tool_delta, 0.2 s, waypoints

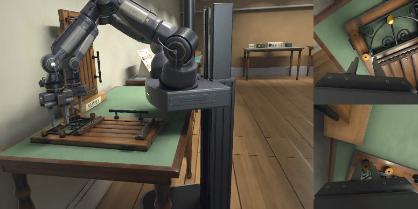R -402 329 1164, 0 100 0, 99 0 17, 24. L -384 302 908, 0 100 0, 69 0 72, 42. Base. Camera 385, -1 26 97, 100 4 0

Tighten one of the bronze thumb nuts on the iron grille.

R500500506500500500493 L500500526500500500500 B500500500
